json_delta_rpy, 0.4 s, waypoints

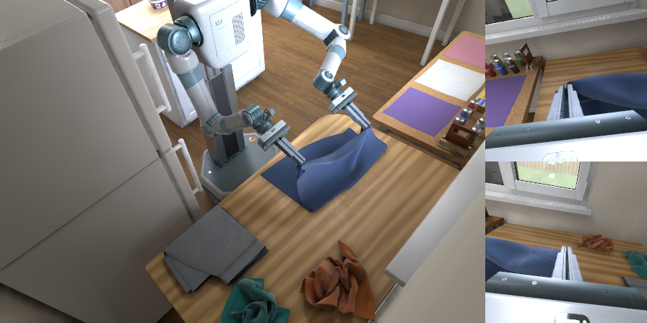R 674 -193 974, 94 0 -34, 0 -100 0, 3. L 723 171 917, 88 0 -48, 0 -100 0, 10. Base. Camera 1140 -783 1882, -53 37 -76, 69 72 -12

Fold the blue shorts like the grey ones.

{"right": {"position": {"x": -56.1, "y": -1.2, "z": -43.9}, "rotation": {"roll": -0.1, "pitch": -3.6, "yaw": 0.0}, "grip": 0.00}, "left": {"position": {"x": -30.5, "y": 1.7, "z": -27.6}, "rotation": {"roll": -0.1, "pitch": -2.7, "yaw": 0.0}, "grip": 0.04}}
